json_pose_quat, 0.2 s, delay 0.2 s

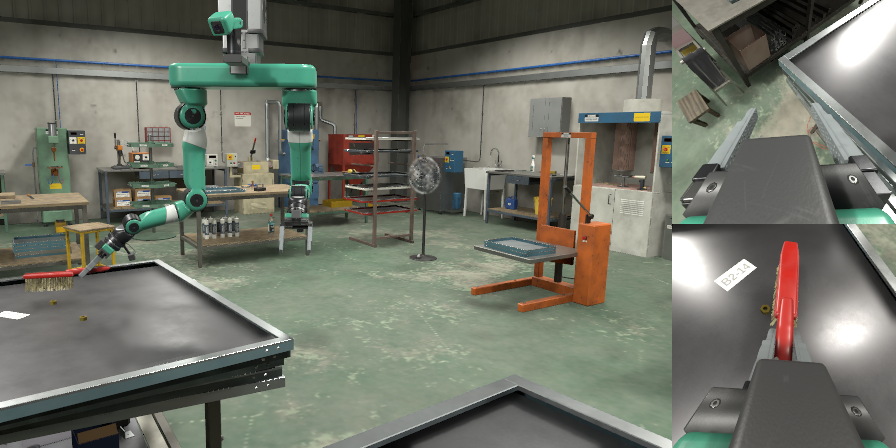R 135 -563 212, 17 -69 -71, -97 -25 0, 22. L 274 200 336, 75 0 -66, 0 -100 0, 80. Base. Camera 2094 323 723, -99 1 -16, 0 100 1
{"right": {"position": [0.135, -0.563, 0.212], "rotation": [0.236, 0.730, -0.566, 0.303], "gripper": 0.022}, "left": {"position": [0.274, 0.200, 0.336], "rotation": [0.001, 0.910, 0.000, 0.414], "gripper": 0.080}, "base": [0.000, 0.000, 0.000]}

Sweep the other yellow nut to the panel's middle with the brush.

{"right": {"position": [0.136, -0.563, 0.213], "rotation": [0.238, 0.729, -0.565, 0.305], "gripper": 0.000}, "base": [-0.006, -0.004, 0.005]}
